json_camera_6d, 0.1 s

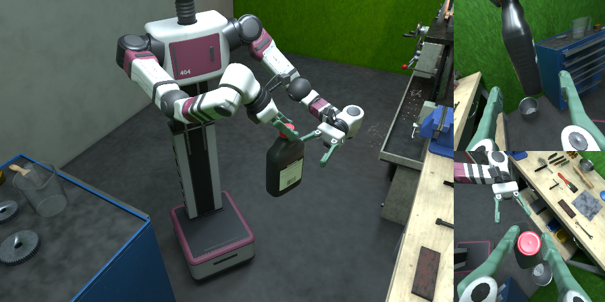R 164 -60 904, 68 50 54, 15 63 -76, 37. L 253 7 1047, -76 56 -33, -62 -48 62, 100. Camera 1789, -5 -76 -64
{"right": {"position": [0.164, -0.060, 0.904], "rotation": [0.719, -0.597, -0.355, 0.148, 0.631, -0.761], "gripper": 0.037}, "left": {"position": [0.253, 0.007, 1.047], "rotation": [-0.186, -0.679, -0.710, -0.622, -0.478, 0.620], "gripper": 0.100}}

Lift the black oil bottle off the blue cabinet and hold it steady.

{"right": {"position": [0.162, -0.061, 0.904], "rotation": [0.718, -0.598, -0.355, 0.148, 0.630, -0.762], "gripper": 0.028}, "left": {"position": [0.252, 0.004, 1.047], "rotation": [-0.188, -0.679, -0.709, -0.622, -0.477, 0.621], "gripper": 0.100}}
